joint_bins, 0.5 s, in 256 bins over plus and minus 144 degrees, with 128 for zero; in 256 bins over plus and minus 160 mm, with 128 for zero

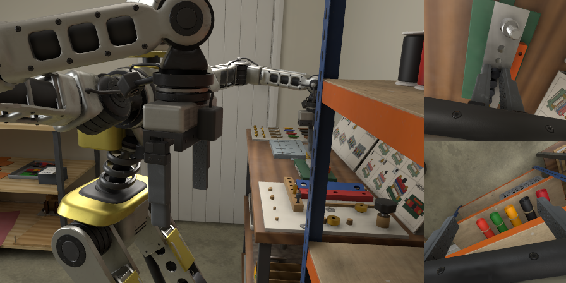R joints 27 103 -7 121 -69 102 -151, 291 -391 221, 0 0 -100, 0 100 0, 110. L joints 119 81 -123 98 -87 84 121, 397 458 88, 2 0 -100, 96 26 2, 13. Torso joints 343. Base. Camera 464 -788 399, -31 92 -24, 94 33 2

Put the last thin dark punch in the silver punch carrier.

128 128 128 128 128 128 128 255 129 128 130 128 129 131 128 57 128 128 128 128
